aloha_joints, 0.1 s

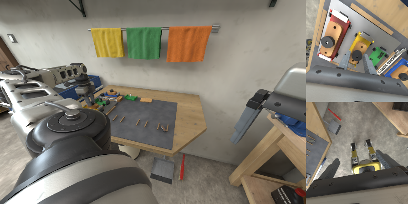R joints 120 10 -78 103 -57 98 -81, 278 29 281, 0 0 -100, 0 -100 0, 110. L joints 79 117 -90 59 100 -84 89, 71 751 74, 0 0 -100, 54 84 0, 38. Torso joints 412. Base. Head 56 32. Camera 90 74 426, 47 70 -54, 83 -56 0
[1.371, 2.040, -1.567, 1.034, 1.740, -1.466, 1.552, 0.34, 2.096, 0.172, -1.363, 1.796, -0.993, 1.717, -1.418, 1.00, 0.412, 0.000, 0.000, 0.000, 0.977, 0.566]

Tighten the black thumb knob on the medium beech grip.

[1.343, 2.040, -1.564, 1.037, 1.761, -1.451, 2.042, 0.34, 2.096, 0.172, -1.363, 1.796, -0.993, 1.717, -1.418, 1.00, 0.412, 0.000, 0.000, 0.000, 0.976, 0.566]
